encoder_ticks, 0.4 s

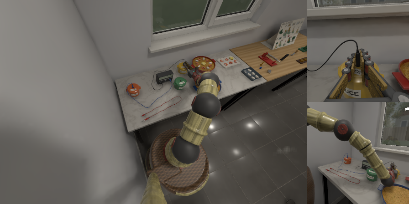R joints 49 52 44 45 124 66 30, 754 -518 113, 100 0 0, 0 -100 1, 10. Torso joints 272. Camera 33 162 888, 47 -20 -86, -39 -92 0
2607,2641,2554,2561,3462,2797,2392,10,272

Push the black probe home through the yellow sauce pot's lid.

2607,2633,2558,2567,3463,2799,2389,30,272
